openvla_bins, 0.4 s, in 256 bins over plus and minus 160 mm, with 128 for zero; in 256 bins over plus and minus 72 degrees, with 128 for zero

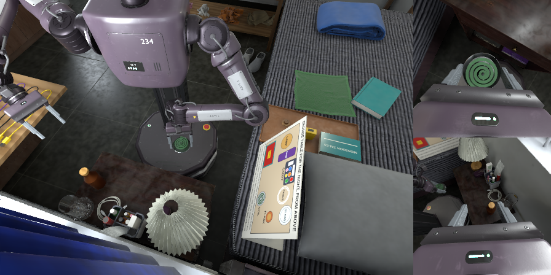R -536 -32 749, 57 73 38, -60 69 -41, 70. L -122 35 1046, 5 80 60, -100 9 -3, 87. Base. Camera 973, -1 -51 -86

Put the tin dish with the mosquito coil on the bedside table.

128 128 128 128 128 128 161 34 136 118 129 158 177 179 128 128 128
